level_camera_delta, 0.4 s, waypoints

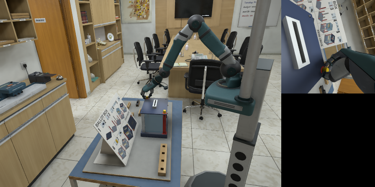R 23 592 1253, -6 91 40, -98 3 -20, 17, tips 15 32 124, 21 68 125, 4 60 125. Base. Camera 807, -2 41 91, 100 4 0

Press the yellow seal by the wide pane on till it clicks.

R500498500500500500483t501511497i499492498m500495498 B500500500
